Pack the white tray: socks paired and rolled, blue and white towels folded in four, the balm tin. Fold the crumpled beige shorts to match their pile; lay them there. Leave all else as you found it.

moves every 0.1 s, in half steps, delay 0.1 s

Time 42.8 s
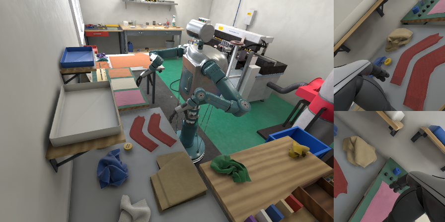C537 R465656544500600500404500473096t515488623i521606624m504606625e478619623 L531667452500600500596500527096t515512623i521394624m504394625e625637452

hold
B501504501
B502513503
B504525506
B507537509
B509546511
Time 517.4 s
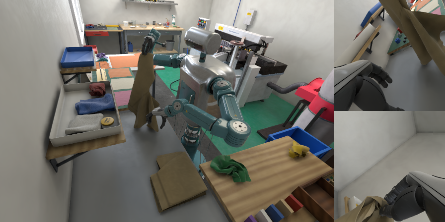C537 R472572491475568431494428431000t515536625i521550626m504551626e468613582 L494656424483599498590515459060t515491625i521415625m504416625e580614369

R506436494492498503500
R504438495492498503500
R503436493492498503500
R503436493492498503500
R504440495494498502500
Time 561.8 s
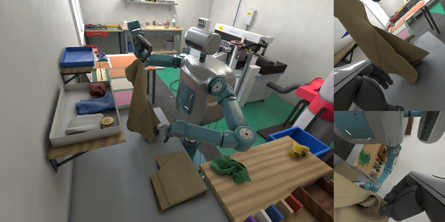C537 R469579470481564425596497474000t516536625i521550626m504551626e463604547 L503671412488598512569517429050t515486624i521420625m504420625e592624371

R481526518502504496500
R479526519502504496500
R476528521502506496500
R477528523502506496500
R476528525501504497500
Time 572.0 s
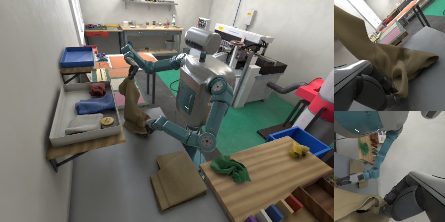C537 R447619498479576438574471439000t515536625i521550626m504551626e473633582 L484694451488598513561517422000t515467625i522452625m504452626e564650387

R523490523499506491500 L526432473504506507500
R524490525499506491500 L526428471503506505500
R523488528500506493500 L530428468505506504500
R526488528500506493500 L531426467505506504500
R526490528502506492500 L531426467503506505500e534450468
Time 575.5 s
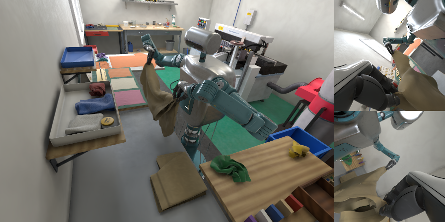C537 R473605532486582444544455422000t515536625i521550626m504551626e496628613 L519605418466589532536544418000t516466625i522451625m504452626e603604371

hold
hold
hold
hold
hold
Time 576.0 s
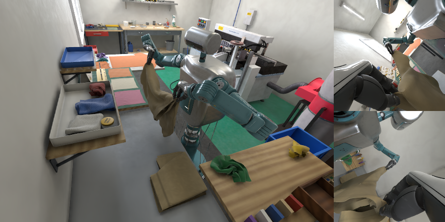C537 R473605532486582444544455422000t515536625i521550626m504551626e496628613 L519605418466589532536544418000t516466625i522451625m504452626e603604371

hold
hold
hold
hold
hold
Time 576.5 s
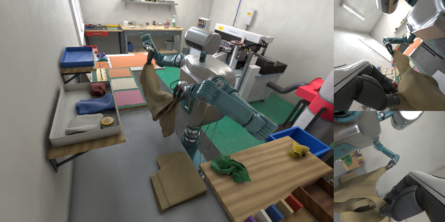C537 R473605532486582444544455422000t515536625i521550626m504551626e496628613 L519605418466589532536544418000t516466625i522451625m504452626e603604371

hold
hold
hold
hold
hold
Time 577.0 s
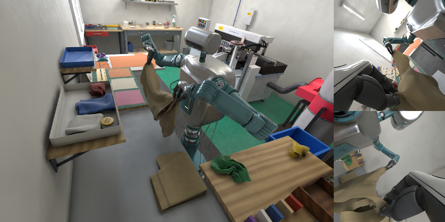C537 R473605532486582444544455422000t515536625i521550626m504551626e496628613 L519605418466589532536544418000t516466625i522451625m504452626e603604371

hold
hold
hold
hold
hold
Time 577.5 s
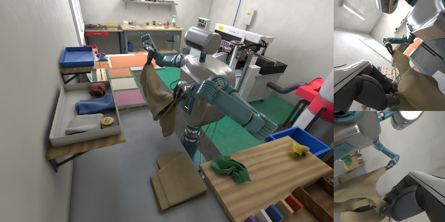C537 R473605532486582444544455422000t515536625i521550626m504551626e496628613 L519605418466589532536544418000t516466625i522451625m504452626e603604371

hold
hold
hold
hold
hold
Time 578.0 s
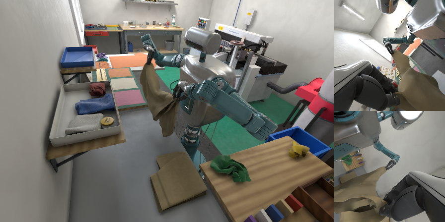C537 R473605532486582444544455422000t515536625i521550626m504551626e496628613 L519605418466589532536544418000t516466625i522451625m504452626e603604371

hold
hold
R500496500 L500496500
R496482501e498476508 L494482499
R489468502 L491468497e460522490
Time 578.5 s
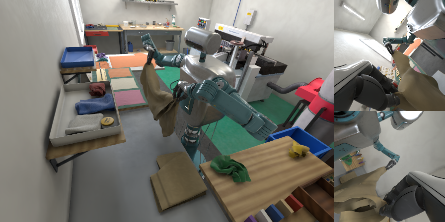C537 R473603532486582444544455422000t515536625i521550626m504551626e495626614 L519603418466589532536544418000t516466625i522451625m504452626e601606370

R485464503 L488464496
R484468501 L486468497
R481474500 L483476497
R480480499 L479480494
R479486497 L479486494
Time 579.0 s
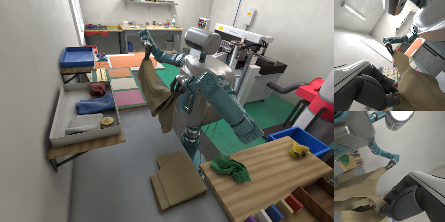C537 R468596532486582445544455422000t515536625i521550626m504551626e492617614 L514596417467589532536544418000t516466625i522451625m504452626e588610369

R476492497 L478492495
R473500496e485494488 L475500495
R472506494 L474504493
R470512494500500500500 L471510493
R467516493 L467518493
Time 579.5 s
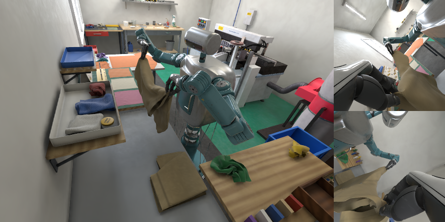C537 R461596531486582444544455422000t515536625i521550626m504551626e488618610 L508596415467589532536544418000t516466625i522451625m504452626e580612369

R462522494 L463524491
R462524494 L463524491
R464526493 L463526491
R465526490 L464526493
R465528490500502500500 L466528492
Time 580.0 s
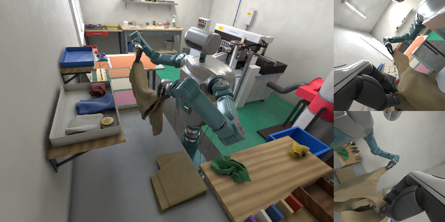C537 R451603528486582444544455423000t515536625i521550626m504551626e484621605 L498603413467589532536544418000t516466625i522451625m504452626e574615370

R465528490 L465528490
R465530490501504502500 L463530491
R463532488 L463532491
R465536487503504501500 L463536491
R465536487503504501500 L463538491e483510507
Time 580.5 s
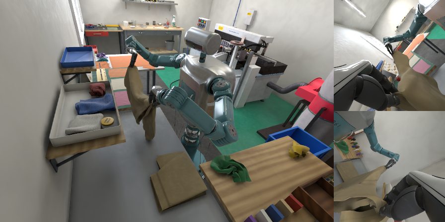C537 R441612525485582446542456421000t515536625i521550626m504551626e481625601 L488612411467589532536544418000t516466625i522451625m504452626e567619371

R467538486500504500500 L466540492
R468540488500504500500 L466540492
R470542487501504502500 L466542492
R470542487501504502500 L467542493
R472542487500504500500 L470542494
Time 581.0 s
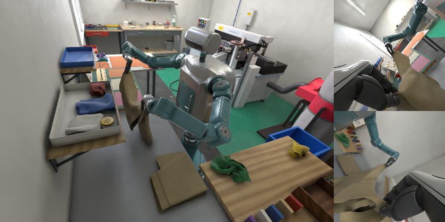C537 R433623521483583446540456419000t515536625i521550626m504551626e480629596 L478623409467589532536544418000t516466625i522451625m504452626e562623374

R475544488502504499500 L472542494
R478544488503506501500 L477544494498498501500
R481544489503506501500 L478546495497496502500
R482546488502506499500e503512498 L479546497496494505500
R482548488502506499500 L479546497496494505500
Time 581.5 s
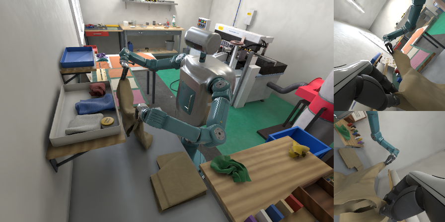C537 R427635518481584449536457417000t515536625i521550626m504551626e479633594 L471635407464588530537543418000t516466625i522451625m504452626e560628376

R484548487502506499500 L481548496495496503500
R486550486502506499500 L481550496495496503500e501512504
R487550487500506500500 L483552499495494503500
R488552486500506500500 L484552498495494503500
R490554485502506499500 L487554499497494502500
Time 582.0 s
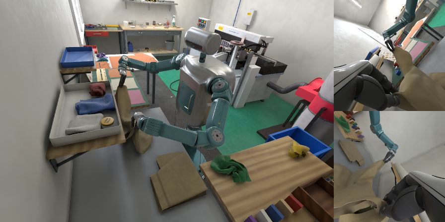C537 R423649514479584450531457415000t515536625i521550626m504551626e480638591 L466649406460588525540541418000t515466625i522451625m504452626e560633378

R492552488 L488552501497496502500
R496532493503502501500 L493532500
R499510498
R502498499500502500500
R500498500
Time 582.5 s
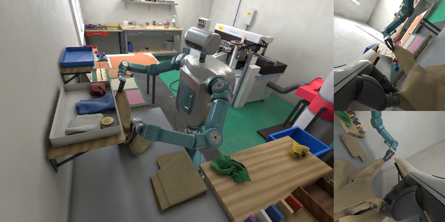C537 R422656512478585452529459414000t515536625i521550626m504551626e481641589 L464656406459588523541540418000t515466625i522451625m504452626e560636379

L500500500500498500500
hold
hold
hold
hold
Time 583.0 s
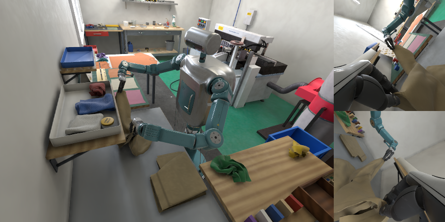C537 R422656512478585452529458414000t515536625i521550626m504551626e481641590 L464656406459588522542540418000t515466625i522451625m504452626e560636379

hold
hold
hold
hold
hold
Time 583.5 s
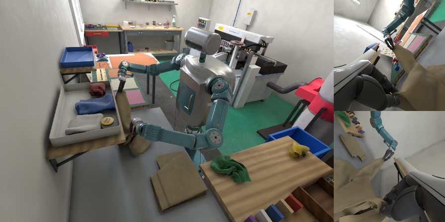C537 R422656512478585452529458414000t515536625i521550626m504551626e481641590 L464656406459588522542540418000t515466625i522451625m504452626e560636379

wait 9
R509482506498496501500 L510482501502502499500
R517464511498492501500 L520464501503504498500
R520456513498490501500 L524454501503506498500
R521456510497490502500 L524456501503506498500
R521458510496492501500 L523456499505504497500
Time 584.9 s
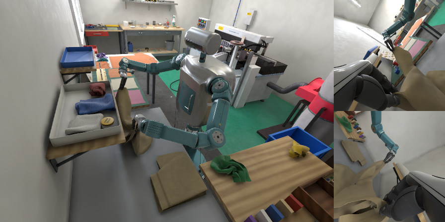C537 R425649514480584449534457416000t515536625i521550626m504551626e481639591 L468649407461588525539541418000t515466625i522451625m504452626e562634378

R524458511497492499500 L526458500505504497500
R525458512498490501500 L529458500505506497500
R525456510497490502500 L531458499503506498500
R525458510497490499500 L529458500503506498500
R527458508497490499500e501482512 L531458499503504498500e514478488
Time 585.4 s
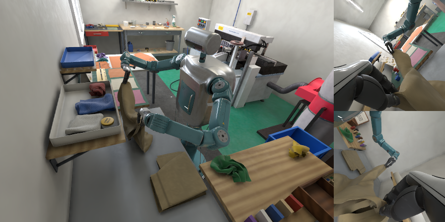C537 R432636517484582445542455421000t515536625i521550626m504551626e481635595 L477637407465588531537543418000t516466625i522451625m504452626e565629375

R530458509 L533458500503504498500e518476488
R533458507 L536456500
R535456506 L538454499
R536456507 L539456498
R538454506 L542456498
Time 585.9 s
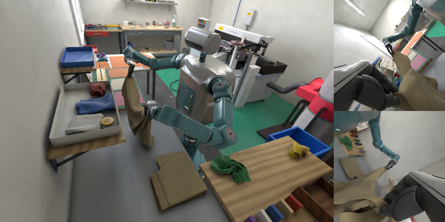C537 R441625519486582445544455422000t515536625i521550626m504551626e483631600 L486625407466588532536544418000t516466625i522451625m504452626e572624372

R540454507 L543454500
R542454506 L542454498
R541456504 L544456497
R541458504 L544458497
R541460504 L544460497
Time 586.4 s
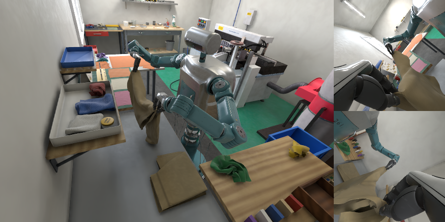C537 R452613520485582445544455422000t515536625i521550626m504551626e485626604 L498613406466588532536544418000t516466625i522451625m504452626e580618370

R540462502 L542460498
R538464503e507478514 L542464498
R535468503e507480514 L538468496
R534470504e505482511 L536470496
R531474503 L532472498
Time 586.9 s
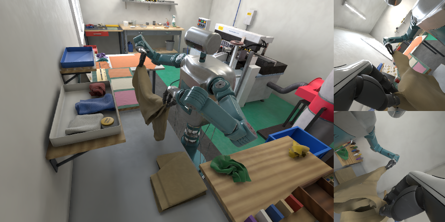C537 R462604521486582445544455422000t515536625i521550626m504551626e487622608 L508604406466588532536544418000t516466625i522451625m504452626e587614369

R528474503 L531474499
R528476503 L531478499
R528476503 L529478497e527480501
R527478501 L529478497
R526480502 L528480498
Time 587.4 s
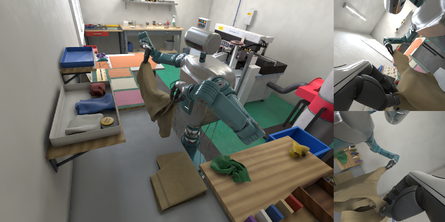C537 R470598522486582444544455422000t515536625i521550626m504551626e488618610 L516598405466588532536544418000t516466625i522451625m504452626e594609369

R526482502 L527482497
R523482502 L527482497
R523484502 L525482498
R523486502 L523486499
R520488501 L522488497
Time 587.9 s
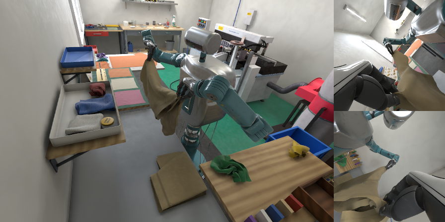C537 R476594522486582444544455422000t515536625i521550626m504551626e488616611 L523593405466588532536544418000t516466625i522451625m504452626e600605370

R517490501 L519490497
R513494501 L513494498
L504498499
hold
hold
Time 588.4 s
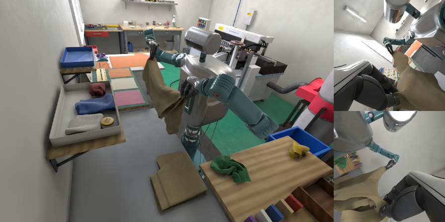C537 R479592522486582444544455422000t515536625i521550626m504551626e489615612 L526592405466588532536544418000t516466625i522451625m504452626e603603371

hold
hold
hold
hold
hold
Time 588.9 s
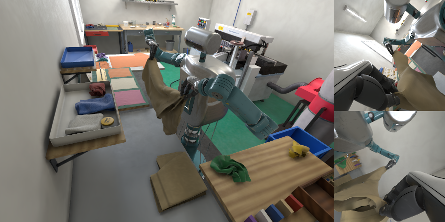C537 R479592522486582444544455422000t515536625i521550626m504551626e489615611 L526592405466588533536544418000t516466625i522451625m504452626e603603371

hold
hold
hold
hold
hold
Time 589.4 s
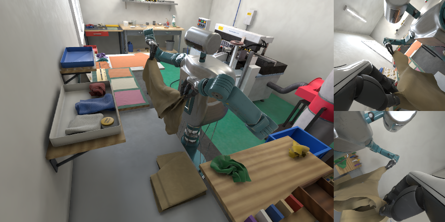C537 R479592522486582444544455422000t515536625i521550626m504551626e489615611 L526592405466588533536544418000t516466625i522451625m504452626e603603371

hold
hold
hold
hold
hold
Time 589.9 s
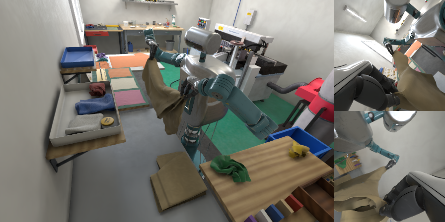C537 R479592522486582444544455422000t515536625i521550626m504551626e489615611 L526592405466588533536544418000t516466625i522451625m504452626e603603371

hold
hold
hold
hold
hold
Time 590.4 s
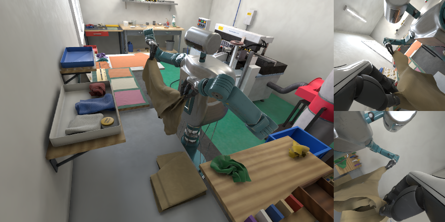C537 R479592522486582444544455422000t515536625i521550626m504551626e489615611 L526592405466588533536544418000t516466625i522451625m504452626e603603371

hold
hold
hold
hold
hold
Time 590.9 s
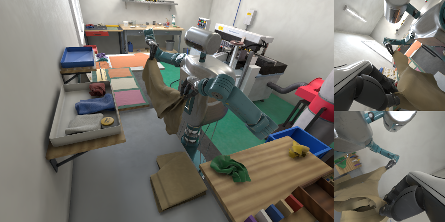C537 R479592522486582444544455422000t515536625i521550626m504551626e489615611 L526592405466588533536544418000t516466625i522451625m504452626e603603371

hold
hold
hold
hold
hold
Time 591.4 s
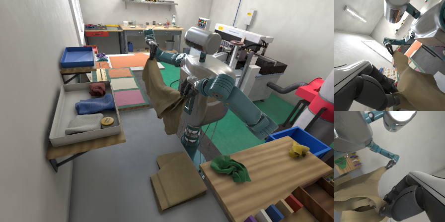C537 R479592522486582444544455422000t515536625i521550626m504551626e489615611 L526592405466588533536544418000t516466625i522451625m504452626e603603371

hold
hold
hold
R477496498 L477496498
R455492497 L456494498
R442494495 L441494498
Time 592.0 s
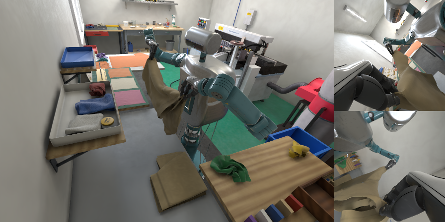C537 R476592522486582444544455422000t515536625i521550626m504551626e486615609 L523592405466588533535544418000t516466625i522451625m504452626e594608369

R446494498 L444494499
R453494498 L451494501
R455494497 L452494500
R453496498 L452496500
R453496498 L454496499
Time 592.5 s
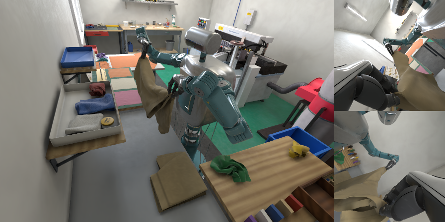C537 R463591521486582444544455422000t515536625i521550626m504551626e480616603 L510591405466588533535544417000t516466625i522451625m504452626e579610369

R457496497 L457496500
R460496498 L458496499
R461498499 L460498500
R461498499 L461498499
R464498500 L464498500
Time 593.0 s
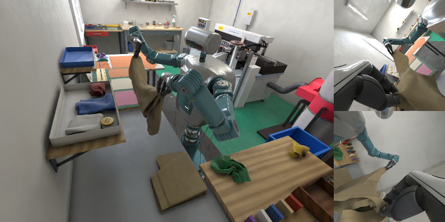C537 R451590520486582444544455422000t515536625i521550626m504551626e475615595 L497590404466588533535544418000t516466625i522451625m504452626e565610371

R466498499 L467498500
R468498499 L468498499
R471498500 L468498499
R474498500 L471500500
R474500500 L474500500
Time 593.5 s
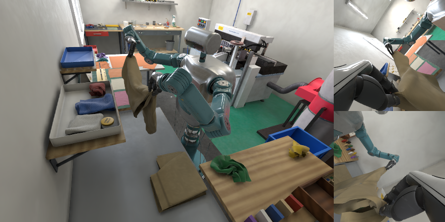C537 R442590520486582444544455422000t515536625i521550626m504551626e472613590 L488590404466588533535544418000t516466625i522451625m504452626e557608373

R476502499 L476500499
R476502499 L477500498e486488504
R476502499e496490493 L478504500
R477504498 L478506500
R478506500 L478508500
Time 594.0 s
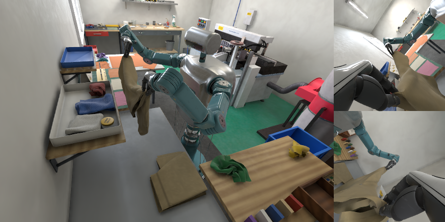C537 R435590519486582444544455422000t515536625i521550626m504551626e470611587 L481591404466588533535544418000t516466625i522451625m504452626e553607375

R479510502 L480508499
R482512502 L482510498
R487512502 L486512500
R489512502 L489512502
R492514503 L494512502
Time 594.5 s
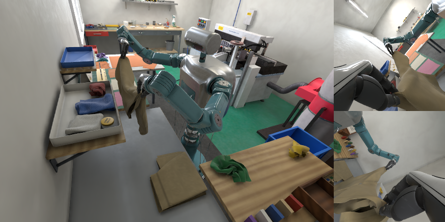C537 R430593519486582444544455422000t515536625i521550626m504551626e469612586 L477593404466588533535544418000t516466625i522451625m504452626e550608376

R499516506 L501514504
R506516508 L506518506
R511520509 L513522508
R517524511 L515524509
R519526511 L519526511
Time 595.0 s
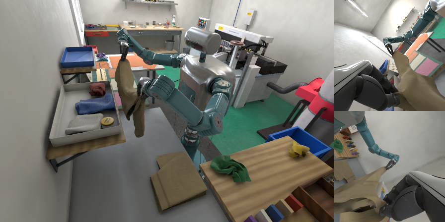C537 R431598521486582444544455422000t515536625i521550626m504551626e472616589 L478598406466588532536544418000t516466625i522451625m504452626e554612375

R522528512 L524528511
R525528512 L527528511
R526528514 L525528512
R526528514 L525526512
R528526513 L528526513
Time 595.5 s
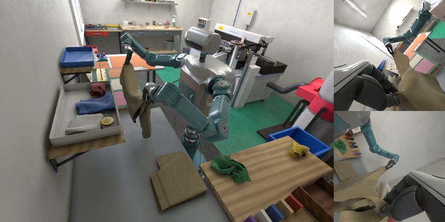C537 R437606524486582444544455422000t515536625i521550626m504551626e478622597 L484606409466588532536544418000t516466625i522451625m504452626e562618373

R530524513 L532526515
R534524516e534504540 L534524516
R537524516 L537524516e547504491
R538524518 L538524518
R540526517 L540524517
